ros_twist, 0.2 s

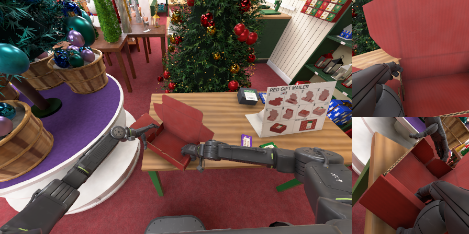R 424 -86 25, 2 -2 -100, 64 76 0, 37, tips 13 18 104, 18 67 105, 4 69 105, -11 67 102, -23 66 92. L 531 103 54, -20 -59 -78, -89 44 -11, 81, tips 12 31 89, 18 -110 90, 3 -111 91, -11 -111 87, -26 -105 71. Base. Head -3 49. Camera 129 -4 688, 66 -3 -75, -5 -100 0

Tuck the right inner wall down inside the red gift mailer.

right_twist: {linear: {x: -0.010, y: -0.014, z: 0.007}, angular: {x: 0.00, y: 0.00, z: 0.00}}
right_gripper: {position: 0.025}
right_thumb: {thumb_x: 0.000, thumb_y: 0.021, thumb_z: -0.003}
right_index: {index_x: 0.000, index_y: -0.021, index_z: -0.002}
right_middle: {middle_x: 0.000, middle_y: -0.015, middle_z: -0.002}
right_ring: {ring_x: 0.000, ring_y: 0.000, ring_z: 0.000}
right_little: {little_x: 0.000, little_y: -0.013, little_z: 0.000}
left_twist: {linear: {x: 0.000, y: 0.000, z: 0.000}, angular: {x: 0.00, y: 0.00, z: 0.00}}
left_gripper: {position: 0.081}
left_thumb: {thumb_x: 0.000, thumb_y: 0.000, thumb_z: 0.000}
left_index: {index_x: 0.000, index_y: 0.000, index_z: 0.000}
left_middle: {middle_x: 0.000, middle_y: 0.000, middle_z: 0.000}
left_ring: {ring_x: 0.000, ring_y: 0.000, ring_z: 0.000}
left_little: {little_x: 0.000, little_y: 0.000, little_z: 0.000}
cmd_vel: {linear: {x: 0.000, y: 0.000}, angular: {z: 0.00}}
head: {pan: 0.00, tilt: 0.00}
